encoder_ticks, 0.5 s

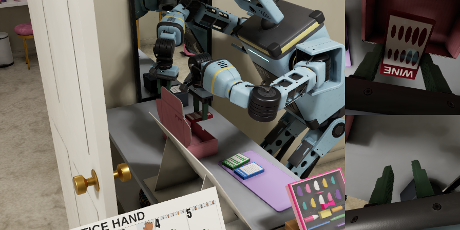R joints 149 15 -124 85 116 -76 6, 559 -114 164, 2 -14 -99, 79 -61 10, 29. L joints 114 31 -75 107 87 -102 81, 482 118 147, 0 0 -100, 12 -99 0, 57. Torso joints 350. Base. Camera 1030 1489 875, -27 -85 -44, -95 32 -3
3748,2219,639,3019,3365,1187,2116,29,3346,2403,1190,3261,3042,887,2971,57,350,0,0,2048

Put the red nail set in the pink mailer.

3748,2219,639,3020,3365,1188,2116,29,3302,2359,1159,3168,2975,934,2923,48,350,0,0,2048
